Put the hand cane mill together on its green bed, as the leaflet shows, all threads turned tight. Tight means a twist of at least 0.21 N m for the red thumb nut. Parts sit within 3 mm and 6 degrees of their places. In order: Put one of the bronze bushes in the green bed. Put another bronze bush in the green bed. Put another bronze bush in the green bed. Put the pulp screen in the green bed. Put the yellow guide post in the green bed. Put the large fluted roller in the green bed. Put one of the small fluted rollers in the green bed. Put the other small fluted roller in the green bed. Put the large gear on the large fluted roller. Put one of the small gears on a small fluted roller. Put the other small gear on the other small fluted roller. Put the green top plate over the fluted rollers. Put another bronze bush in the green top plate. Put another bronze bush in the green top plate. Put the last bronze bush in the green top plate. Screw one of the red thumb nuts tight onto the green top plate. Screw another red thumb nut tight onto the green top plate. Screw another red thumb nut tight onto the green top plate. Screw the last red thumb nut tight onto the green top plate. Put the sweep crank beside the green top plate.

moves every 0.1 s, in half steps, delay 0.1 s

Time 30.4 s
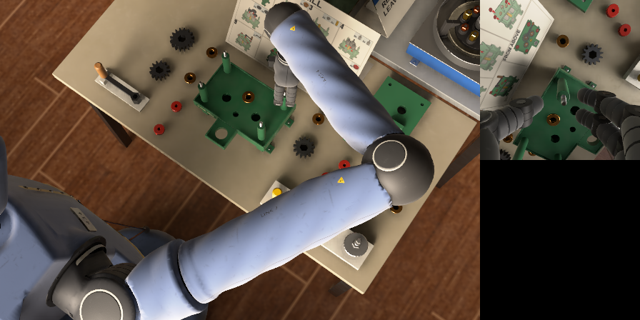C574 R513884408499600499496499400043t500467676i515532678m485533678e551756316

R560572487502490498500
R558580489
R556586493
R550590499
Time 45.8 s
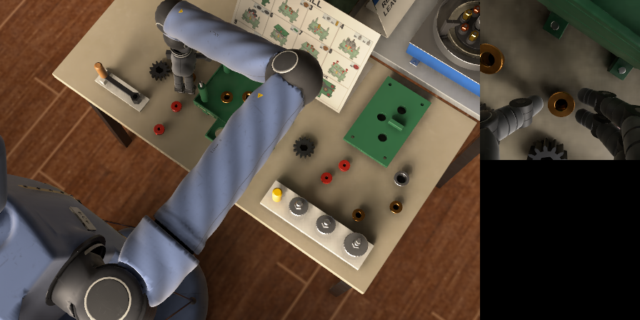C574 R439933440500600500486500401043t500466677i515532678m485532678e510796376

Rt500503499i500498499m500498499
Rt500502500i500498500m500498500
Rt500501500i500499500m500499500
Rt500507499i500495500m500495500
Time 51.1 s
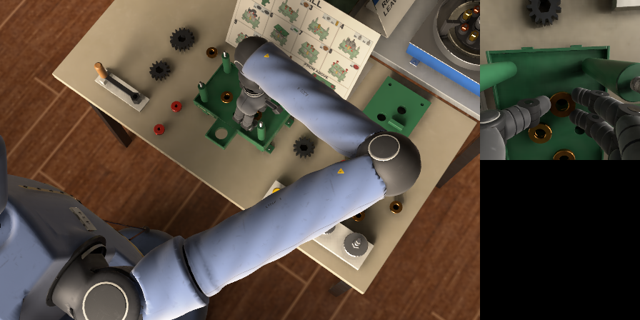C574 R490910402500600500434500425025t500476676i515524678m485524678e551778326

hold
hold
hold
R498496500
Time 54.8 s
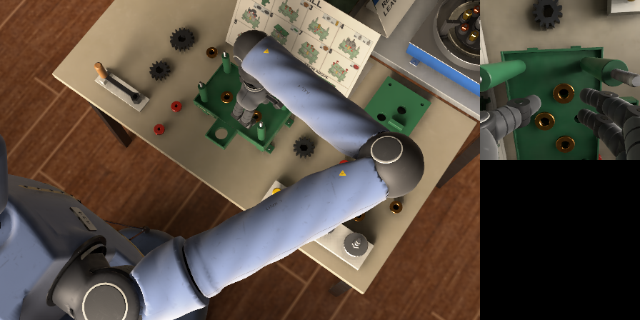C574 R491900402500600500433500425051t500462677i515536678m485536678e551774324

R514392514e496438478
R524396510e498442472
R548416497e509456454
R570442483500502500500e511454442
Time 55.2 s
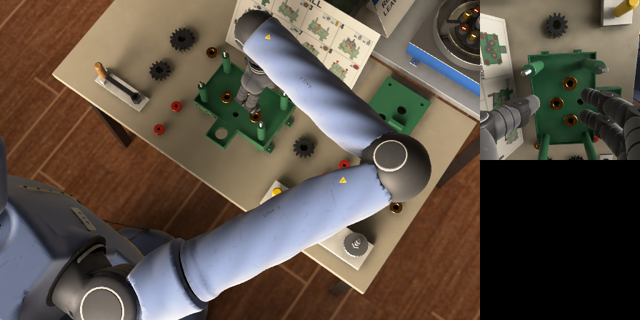C574 R495879405500600500433500426052t500462677i515536678m485537678e550760319

R585482467e513462436
R591514460498502500500e519492438
R591536456e525522440
R589540458500502498500e527532438
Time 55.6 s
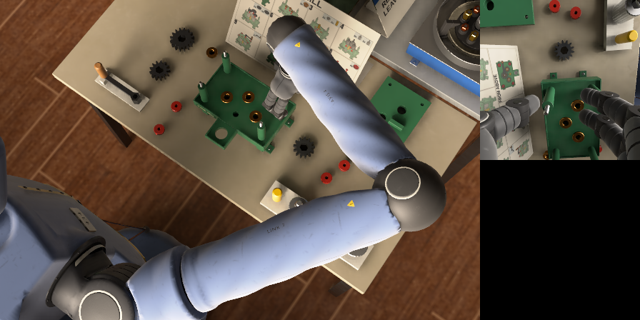C574 R514877397499600500432499427052t500462677i515536678m485537678e553753306

R587542455e525532438
R587540455500502498500e525538438
R589540456500504498500e525548438
R587542455e521544442
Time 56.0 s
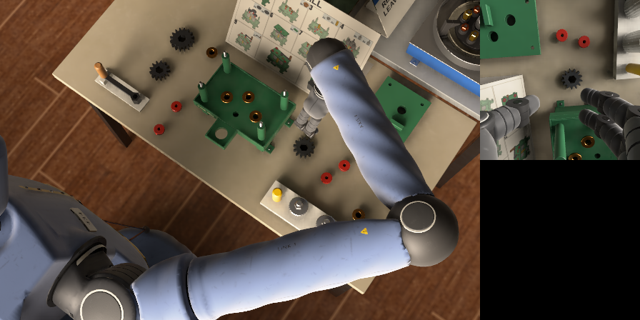C574 R534886388499600500431499428052t500462677i515536678m485537678e559760292

R587542455e517538446
R587540457500502498500e513530452
R587542455e511528454
R587542455e509528460
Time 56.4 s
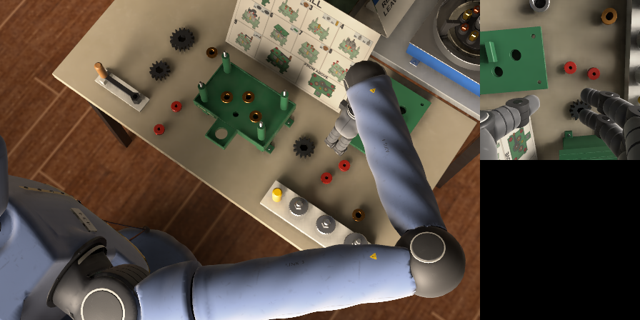C574 R554896379499600500430499429052t500462677i515536678m485537678e563768280

R587540455500502498500e509530460
R589540456e507526466
R589542458502502498500e507536468
R587542457e507542470
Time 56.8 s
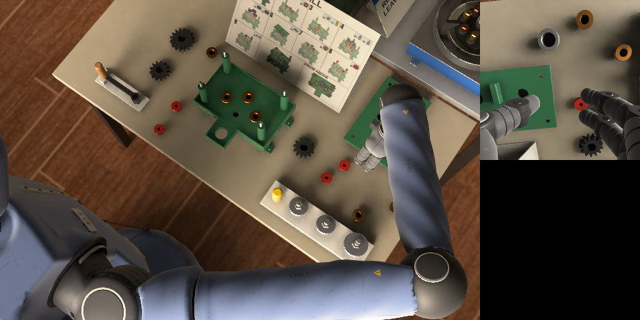C574 R576907368499600500429499430052t500462677i515536678m485537678e564775270

R583544457500502498500e506550476
R575546461e506558480
R550544473
R526536484
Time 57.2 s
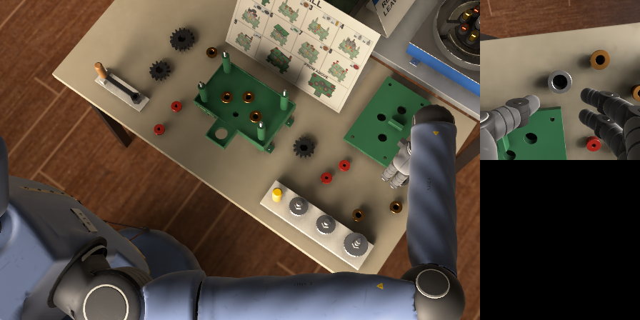C574 R592918360499600500428499430052t500462677i515536678m485537678e566785266

R506518494
R498504500
hold
hold
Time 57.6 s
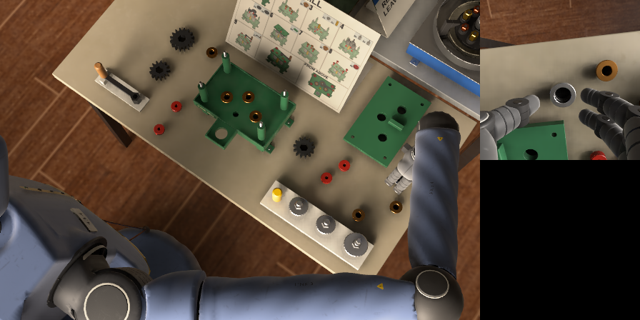C574 R594921360500600500428500430052t500462677i515536678m485537678e566786266

hold
hold
hold
R496494500
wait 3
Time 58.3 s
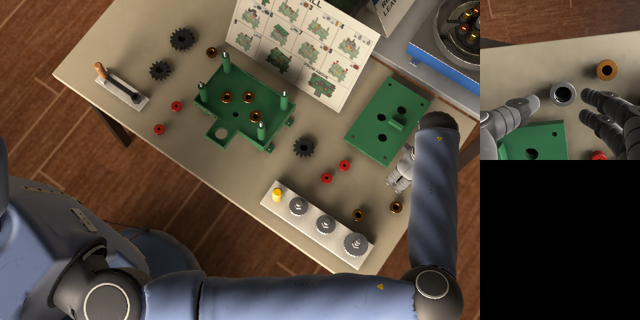C574 R593920360500600500428500430052t500462677i515536678m485537678e566786266

R496514498
R492530496
R492538496
R494534498
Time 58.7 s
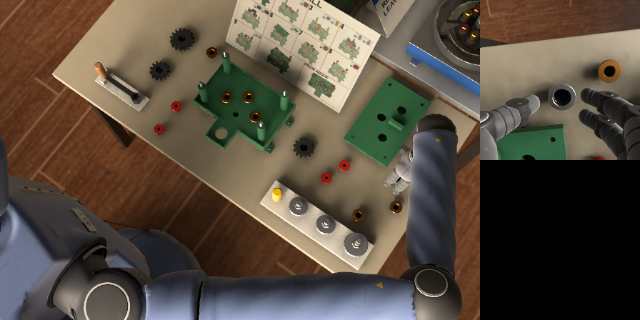C574 R593926359500600500428500430052t500462677i515536678m485537678e566789267

R496524500
R496514500
R496506500
hold
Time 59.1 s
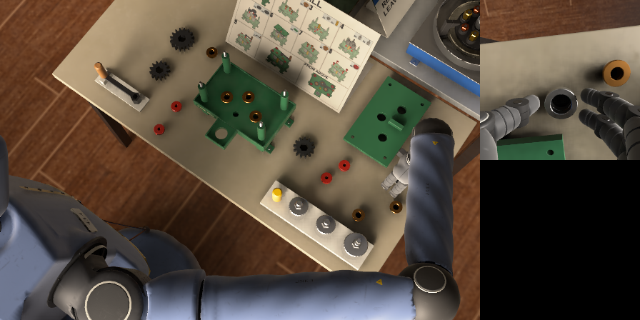C574 R593931359500600500428500430052t500462677i515536678m485537678e566791268

R498496500
hold
Rt500505500i500496500m500496500
Rt500512500i500488500m500488500
Rt500508500i500493500m500493500
Rt500504499i500497499
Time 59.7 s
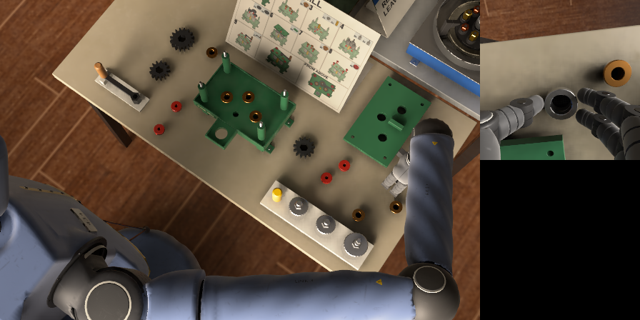C574 R593931359500600500428500430037t500470677i515529678m485529678e566791268

Rt500506497i500495498m500496498
Rt500511496i500491497m500493497
Rm500493498
Rt500506499i500493499m500496500
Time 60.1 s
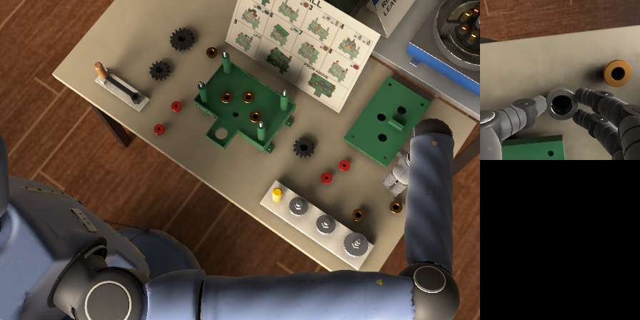C574 R593931359500600500428500430034t500472676i515529677m485528677e566791268

hold
Rm500496499
Rt500508498m500495498
hold
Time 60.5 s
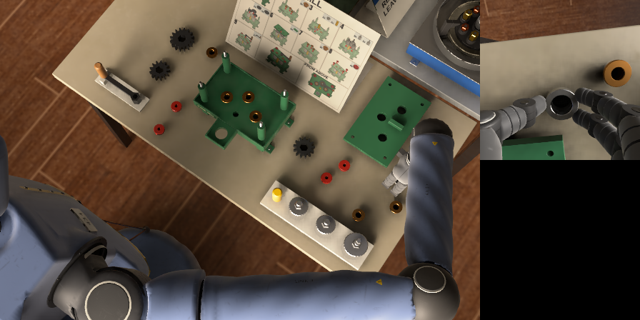C574 R593931359500600500428500430034t500471676i515528678m485528677e566791268

R498494500
R498484500
R496468500
R492448498e500474490
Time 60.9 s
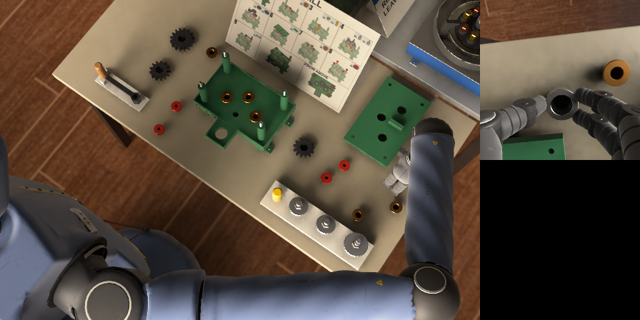C574 R593929360500600500428500430034t500471676i515528678m485528677e566791267

R486430498
R470414499t500509498i500492498m500494499
R452408501t500510497i500491497m500493499
R430418503t500511497i500490497
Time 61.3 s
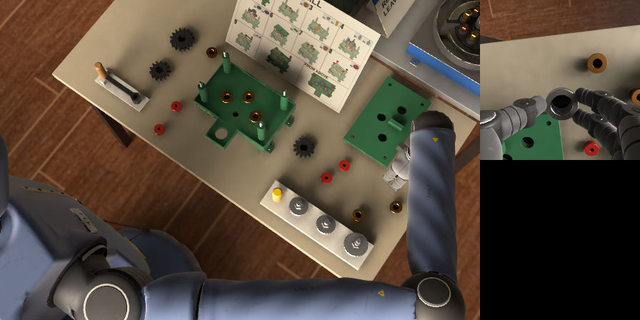C574 R588914359500600500428501430034t500472676i515528678m485528677e566784263

R416430505m500492498
R408442504e498478492
R402448506e498478498
R400450506e498482502
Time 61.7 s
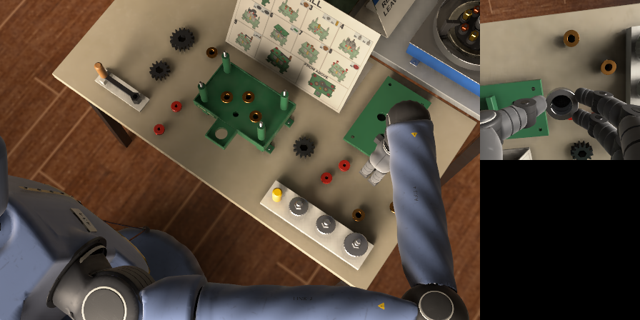C574 R568899360501600501428501430034t500472676i515528678m485527678e565777258

R398450506e498484506
R400450508e498480514
R400452508e498480520
R398452508e496464524
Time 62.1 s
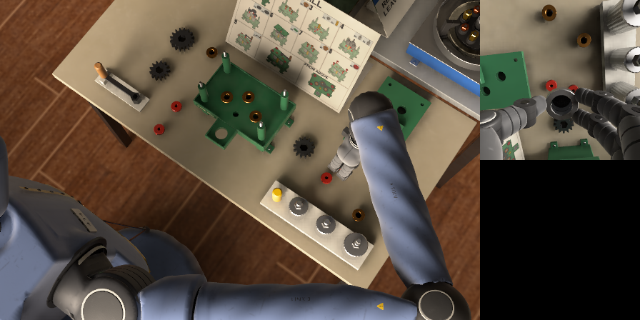C574 R547889362501600501428501430034t500472676i515528678m485527678e564772260

R398452506e491450530
R398450506e491454530
R400450506e493468530
R400450506e491466536
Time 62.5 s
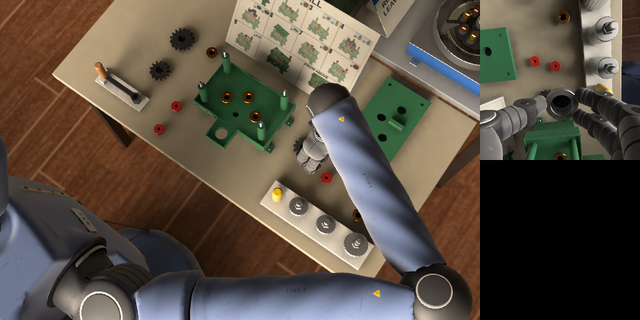C574 R526878363501600501428501430034t500472676i515528678m485527678e562762266

R398452506e483442544
R396456508e479438552
R396460512e483456556
R396478520e485476570
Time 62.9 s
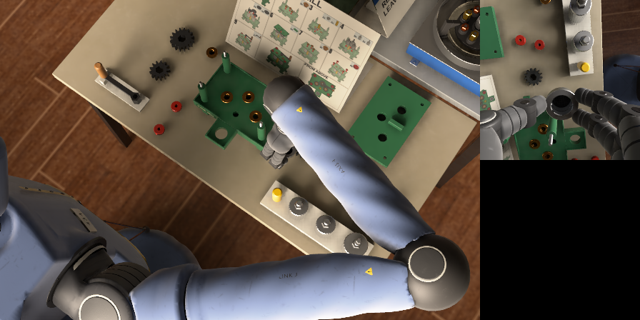C574 R505869365501600500428501430034t500472676i515528678m485527678e558750278

R398500528e485488584
R405526536e482504598
R415544545e482520604
R425562549e484538602
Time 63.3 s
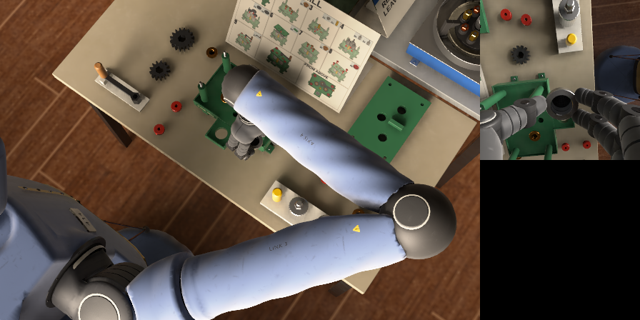C574 R487873371501600500428501430034t500472676i515528678m485527678e555748294

R435570549e482548598
R441574549e480556594
R441574547e476554590
R443576545
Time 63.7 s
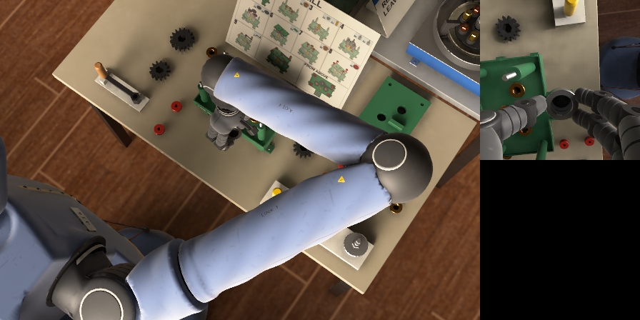C574 R474888382500600499428500430034t500472676i515528678m485527678e550756318

R451574541
R466562527e493570542
R482544514e504560516
R492524504
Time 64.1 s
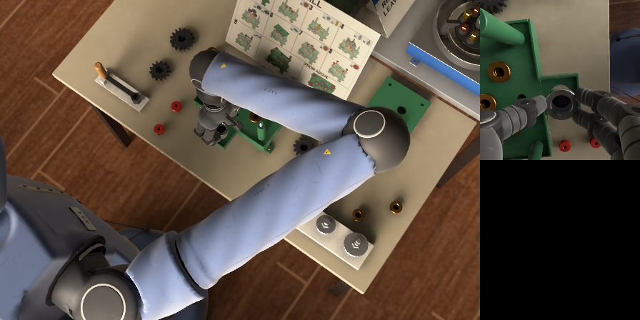C574 R465903389500600499428500430034t500472676i515528678m485527678e544768334

hold
hold
hold
R496510502
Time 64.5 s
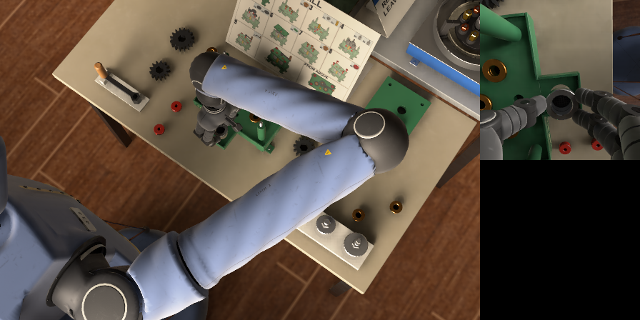C574 R465905389500600500428500430034t500472676i515528678m485527678e545772335

R498522502
R498520500
R498510500
R498504500
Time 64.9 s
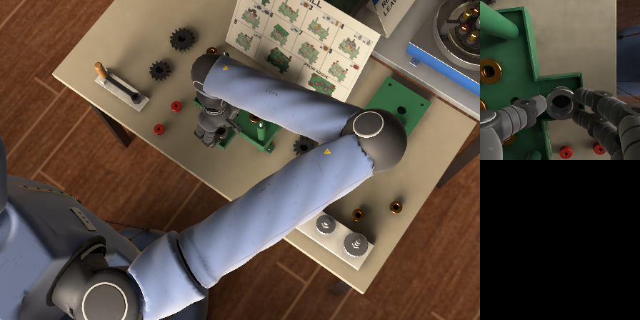C574 R465909390500600500428500430033t500472676i515528678m485527677e545775336

R496506500
hold
hold
hold
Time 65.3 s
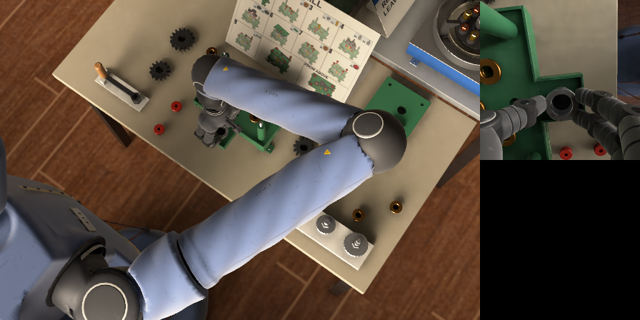C574 R465910390500600500428500430033t500472676i515528678m485527677e545776336

R500496498
R502494496
hold
hold
R496500500
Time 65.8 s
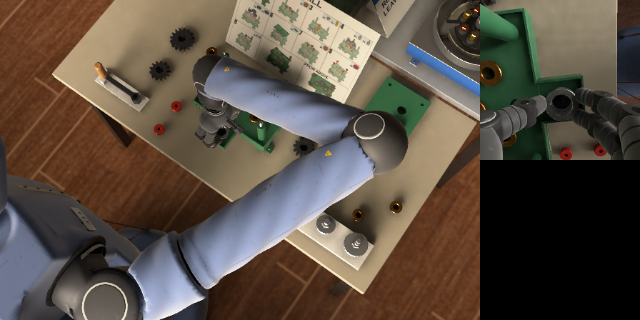C574 R466909389500600500428500430033t500472676i515528678m485527677e545776335

R496502500
R498502498
hold
hold
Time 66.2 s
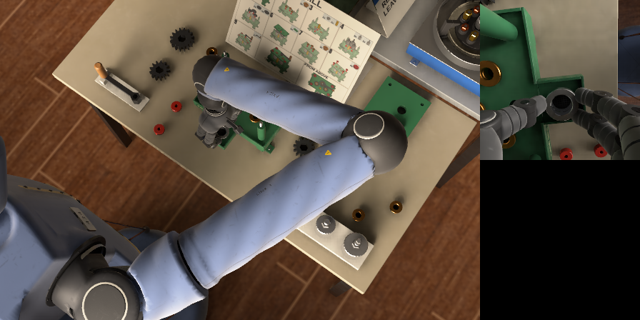C574 R466910389500600500428500430033t500472676i515528678m485527677e545776336

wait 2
Rt500508498i500493498m500495499
Rt500503499i500498499m500498499
Rt500499500i500501500m500501500
Rt500498500i500502500m500502500
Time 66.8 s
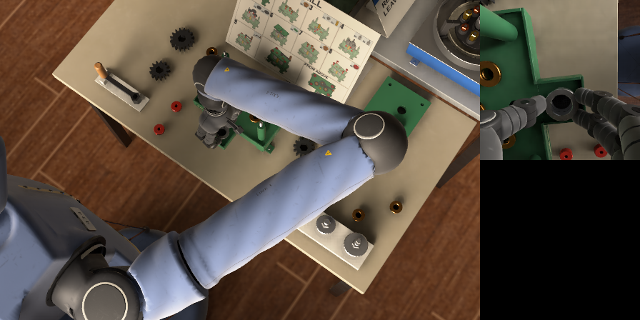C574 R466910389500600500428500430035t500471676i515528677m485527677e545776335

Rt500497500i500504500m500504500
Rt500496500i500505500m500504500
Rt500493500i500510501m500507500
Rt500495500i500511501
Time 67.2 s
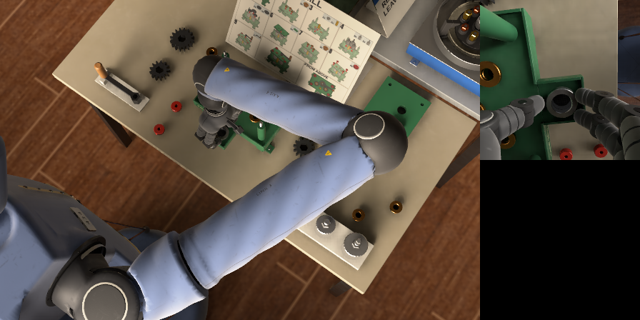C574 R466910389500600500428500430042t500466677i515530677m485531677e545776335

Ri500511502
R496500500i500510502m500502501
Ri500504501m500502501
Ri500497500m500503501
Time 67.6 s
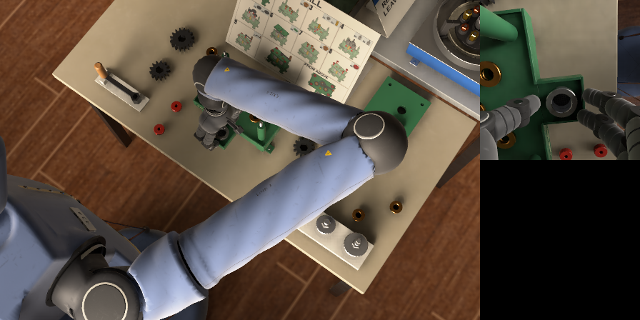C574 R466910389500600500428500430053t500462677i515541679m485534677e545776336

Rm500504501
Ri500496499
Rm500505501
R498494500
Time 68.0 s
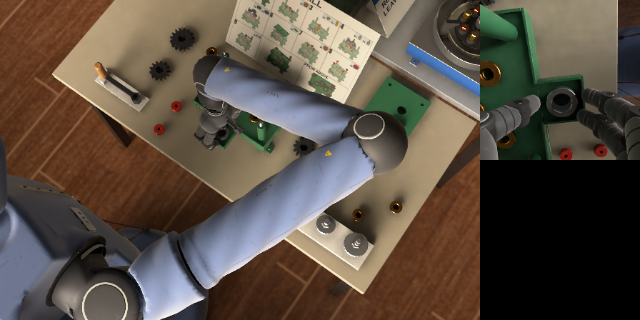C574 R466910389500600500428500430051t500462677i515537678m485534677e545776335

R498488500m500506502
R496482498
R496480500m500499500
R498486500
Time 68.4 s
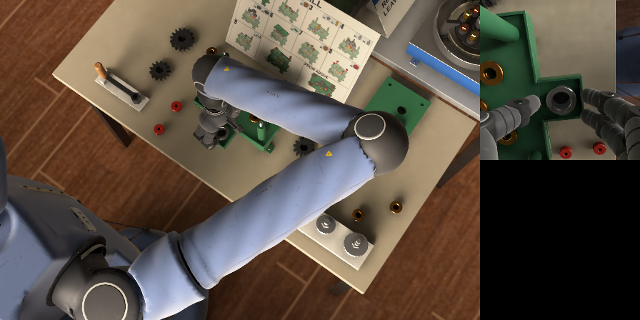C574 R466908389500600500428500430053t500462677i515537678m485540679e545775335

Rm500497499
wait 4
R496498500
hold
hold
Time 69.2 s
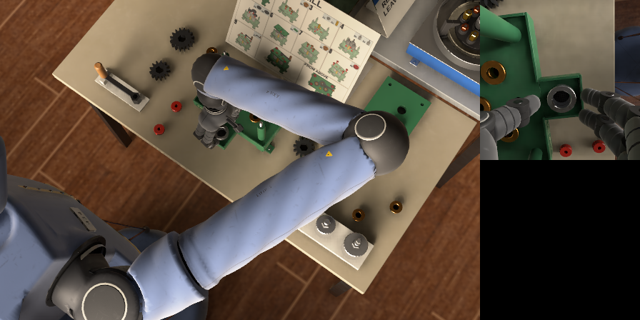C574 R466907389500600500428500430052t500462677i515537678m485537678e545774335

hold
R506482488t500505500i500495500m500495500e510486480
R516466474e519472460
R525448460t500505500m500495500e525462440
R533436451t500505500i500496500m500495500
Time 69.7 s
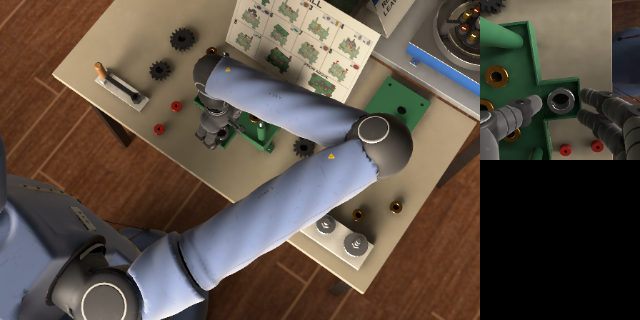C574 R468902386500600500428500430044t500466677i515533678m485533678e548769328

R541432445t500501500i500499500m500499500
R547440439t500505499i500496500m500496499
R553460435t500501500i500499500m500499500e536478395
R559480431t500505498i500497499m500496499e534492391
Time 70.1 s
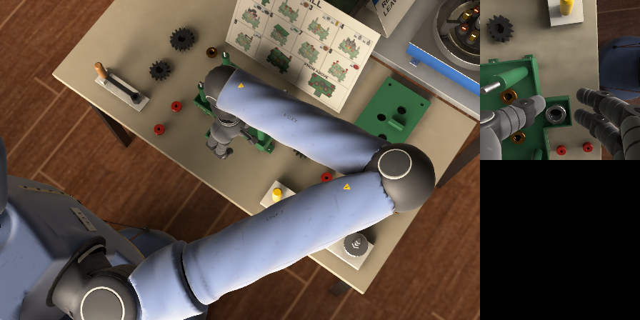C574 R478889373500600501428501430036t500471676i515530678m485529678e555761307

R561506431t500499500i500499500m500499500e534514393
R561528433e532532397
R559544437t500498501e528542404
R555552441e521546414
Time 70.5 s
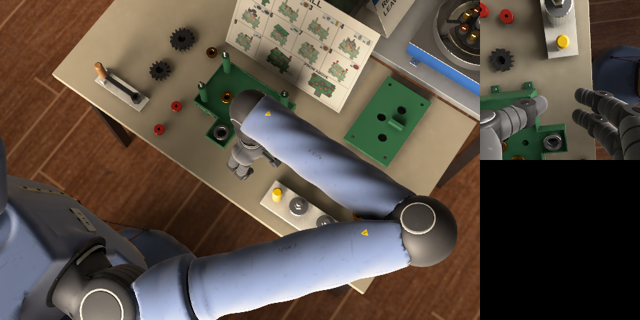C574 R490891360499600500428500430034t500471676i515528678m485528678e560764290

R549556447e519546418
R543556455e513546432
R529548468e509536454
R512536484
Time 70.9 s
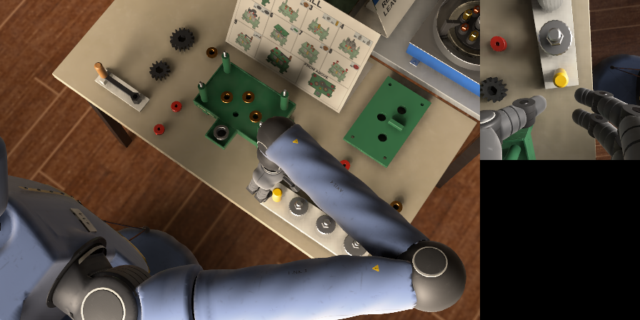C574 R502904349499600500428499430035t500470676i515528678m485528678e564774273

R502518494
hold
hold
hold
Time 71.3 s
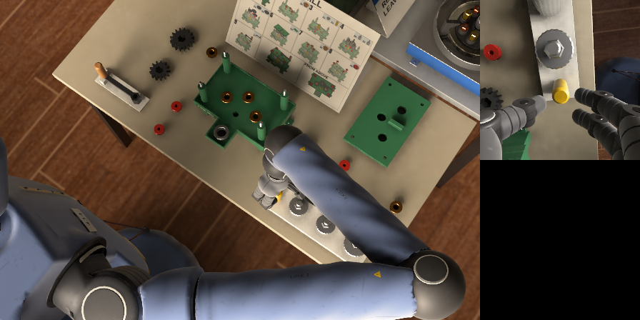C574 R504909347500600500428500430035t500470676i515528678m485528678e565777271

R498498500
R498508500
R500524500
R500534500
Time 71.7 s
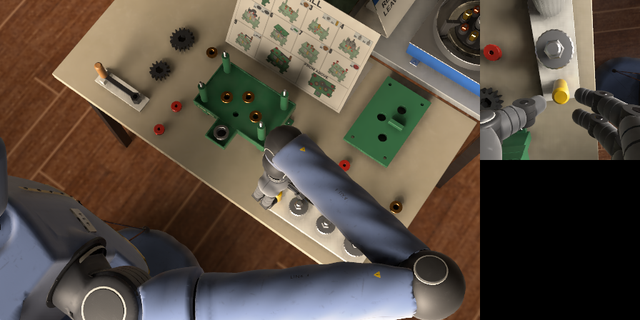C574 R504910346500600500428500430035t500470676i515528678m485528678e565777272

R500536500
R498530498e504540488
R496520498e504542482
R498510498e502528486
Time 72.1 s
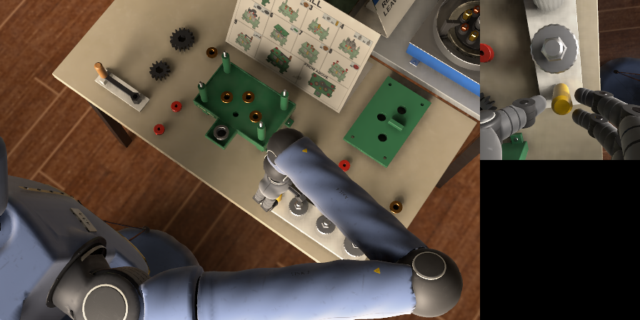C574 R504918346500600500428500430035t500470676i515528678m485528678e565786272

R498502500
hold
hold
R496498500
Rt500508500i500492500m500493500
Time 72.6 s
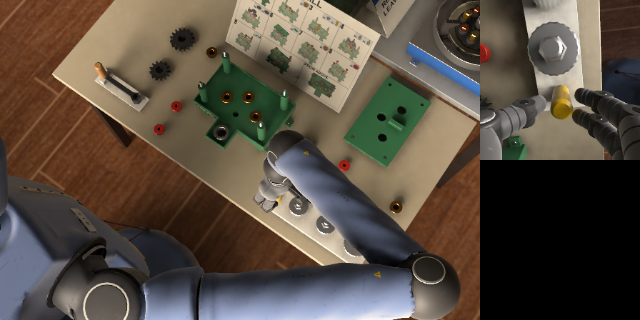C574 R504919346500600500428500430035t500470676i515528678m485528678e566787272

Rt500511500i500489500m500489500
Rt500511500i500489500m500489500
Rt500503499i500498499m500498499
Rt500507497i500495498m500496498
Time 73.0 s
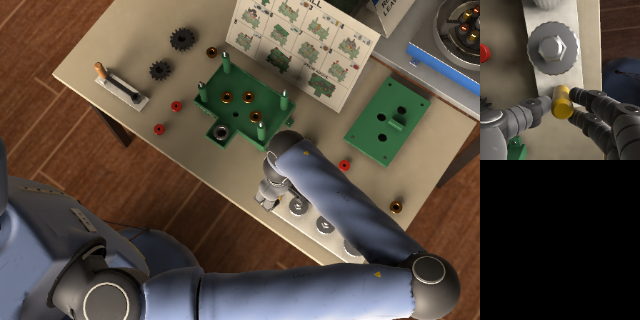C574 R504919346500600500428500430019t500479677i515520678m485520678e566787272

R498498500t500514494i500490496m500491496
Rt500516493i500488495m500489496
Rt500516494i500486496m500487496
hold
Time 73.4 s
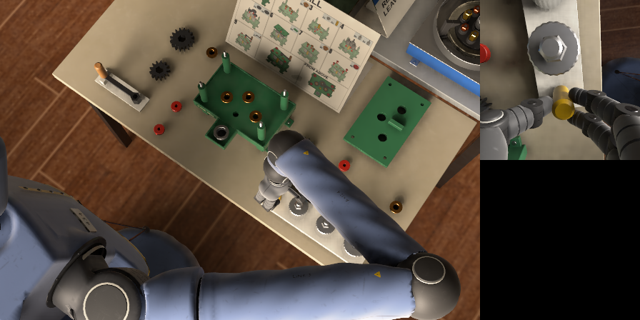C574 R504919346500600500428500430016t500481676i515520678m485519677e566787272

Rt500516494i500486496
Rt500516493i500486494
Rt500517493m500487495
hold
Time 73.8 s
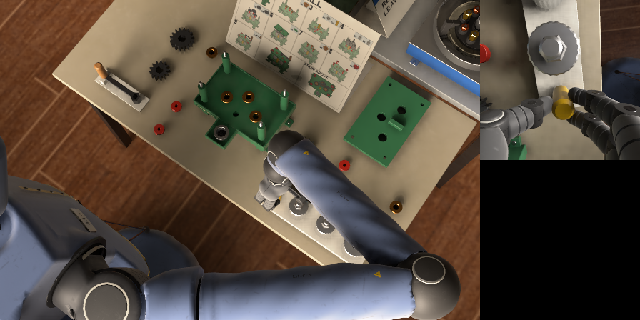C574 R504919346500600500428500430016t500481676i515519678m485519677e566787272

Ri500486495
R498490500
R498480500
R496462500
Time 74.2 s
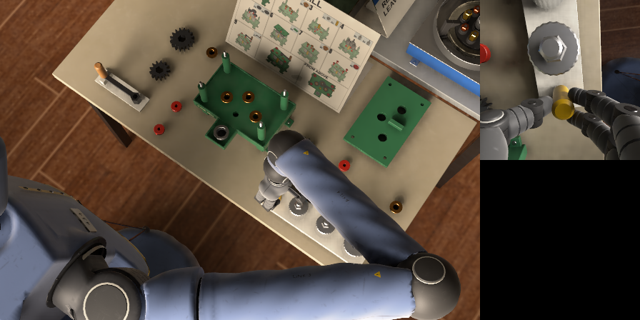C574 R504918346500600500428500430016t500481676i515519678m485519677e566786271

R494442502
R492422506
R488408510e496448490
R484400516e492440502
